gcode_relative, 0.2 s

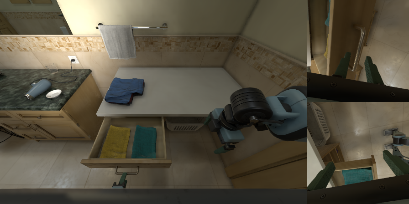R 371 -242 954, 9 0 -100, -100 -2 -9, 110. L 257 146 712, 77 0 -64, -64 1 -77, 33. Base. Head 0 46. Camera 175 0 1355, 70 0 -72, 0 -100 0

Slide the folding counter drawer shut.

T2 G91 G1 X2.9 Y0.7 Z-2.2 A0.0 B0.0 C0.2 S33.3
